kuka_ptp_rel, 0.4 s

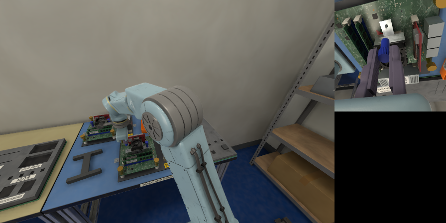R joints -33 21 -6 93 -20 78 95, 494 237 105, 0 0 -100, 100 0 0, 15. Torso joints 387. Camera 26 160 528, 82 -23 -53, -28 -96 0

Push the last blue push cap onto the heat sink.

PTP_REL {A1 -0.10, A2 0.94, A3 0.10, A4 1.97, A5 1.39, A6 -3.61, A7 1.31}
GRIP(0.2)
